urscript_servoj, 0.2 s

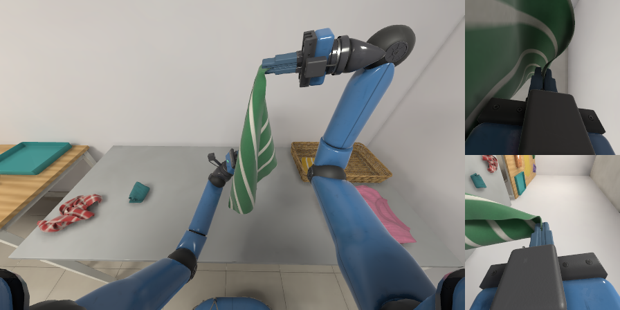R joints 12 69 109 89 -100 -104, 521 -82 1512, 22 96 -17, -15 21 97, 2. L joints -18 22 85 142 -61 80, 560 -66 1246, 8 -59 80, 99 13 0, 6. Torso joints 668. Base. Head 0 42. Camera 114 0 1600, 74 0 -67, 0 -100 0
servoj([0.2023, 1.2011, 1.9017, 1.5461, -1.7427, -1.8075]) # right
rq_move(250) # right
servoj([-0.3119, 0.3869, 1.4816, 2.4771, -1.0712, 1.3983]) # left
rq_move(237) # left
set_torso([0.668])
set_base([0.000, 0.000, 0.0000])
set_head([-0.0004, 0.7337])

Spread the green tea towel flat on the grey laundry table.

servoj([0.2045, 1.2010, 1.8990, 1.5477, -1.7426, -1.8107]) # right
rq_move(255) # right
servoj([-0.3059, 0.3849, 1.4880, 2.4656, -1.0681, 1.4069]) # left
rq_move(255) # left
set_head([-0.0004, 0.7358])
